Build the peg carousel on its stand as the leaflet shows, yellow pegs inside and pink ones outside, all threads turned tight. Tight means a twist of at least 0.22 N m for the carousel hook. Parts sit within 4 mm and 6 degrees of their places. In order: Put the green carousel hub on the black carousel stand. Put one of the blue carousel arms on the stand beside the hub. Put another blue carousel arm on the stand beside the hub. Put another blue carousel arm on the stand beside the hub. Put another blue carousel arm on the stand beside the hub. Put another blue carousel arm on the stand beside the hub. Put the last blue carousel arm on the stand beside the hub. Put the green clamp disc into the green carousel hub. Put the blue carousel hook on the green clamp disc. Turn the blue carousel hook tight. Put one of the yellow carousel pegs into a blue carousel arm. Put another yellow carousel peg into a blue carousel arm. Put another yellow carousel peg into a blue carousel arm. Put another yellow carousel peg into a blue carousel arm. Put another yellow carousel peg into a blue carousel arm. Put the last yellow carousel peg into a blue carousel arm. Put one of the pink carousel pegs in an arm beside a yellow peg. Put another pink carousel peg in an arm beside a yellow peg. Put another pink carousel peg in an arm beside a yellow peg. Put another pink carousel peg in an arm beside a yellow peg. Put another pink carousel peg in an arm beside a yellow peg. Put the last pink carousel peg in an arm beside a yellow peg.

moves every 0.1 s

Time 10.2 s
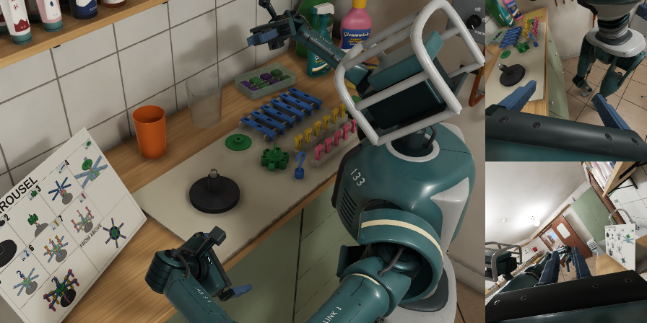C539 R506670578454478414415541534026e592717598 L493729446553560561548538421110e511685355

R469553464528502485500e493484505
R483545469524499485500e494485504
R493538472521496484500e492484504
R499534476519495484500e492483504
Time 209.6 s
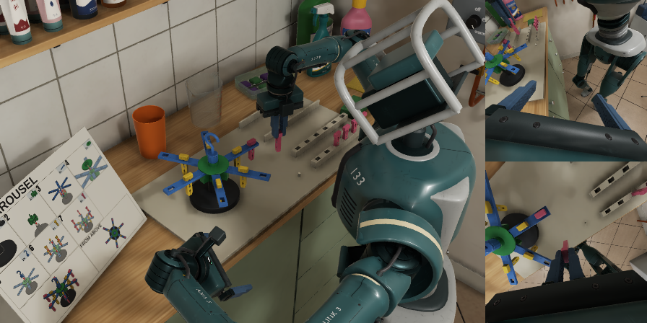C539 R519724549501600500587499549011e572687600 L493729446553560561548538421110e511686355

R460496464499464501500
R460499465500464501500
R459500466500464501500
R458501469500465501500
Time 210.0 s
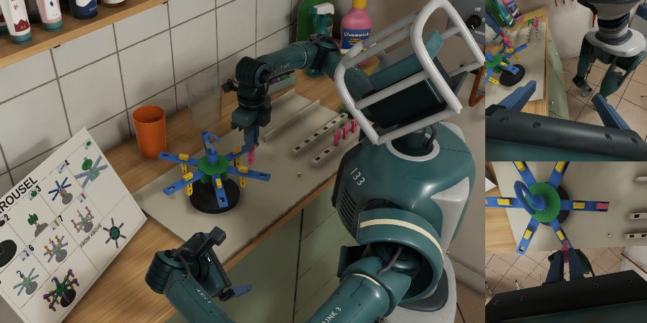C539 R502723533500600500547500588011e548686590 L493729446553560561548538421110e511686355

R457501472500465500500
R455501477499465500500
R452501483499464501500
R450501490500464501500
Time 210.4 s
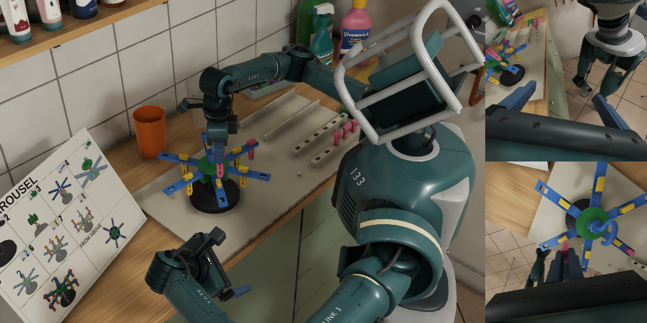C539 R482723522501600500494500600011e531686577 L493729446553560561548538421110e511686355

R448501493500464501500
R447502495500465501500
R451503497500468502500
R463508499500476502500
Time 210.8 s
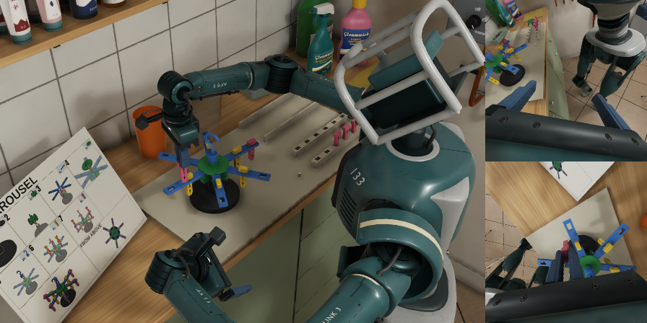C539 R459723518501600500444501583011e520685560 L493729446553560561548538421110e511686355

R476512500500484501500
R488509502500492501500
hold
hold
